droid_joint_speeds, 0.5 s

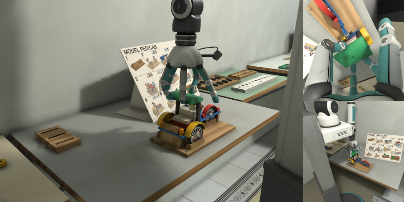R joints -29 55 137 0 -13 -82, 296 131 156, 1 0 -100, -35 94 0, 60, tips 0 -39 147, 94 -31 144, 23 31 146, -22 30 146, -92 -30 144. Torso joints 976. Base. Camera -358 525 388, 87 -38 -31, -41 -91 0

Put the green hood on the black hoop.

[0.00, 0.02, -0.01, 0.00, -0.01, 0.00, 0.60, 0.000, -0.023, 0.006, 0.000, 0.000, 0.000, 0.004, 0.016, 0.004, -0.005, 0.016, 0.005, 0.000, 0.000, 0.000, 0.000, 0.000, 0.000, 0.000]
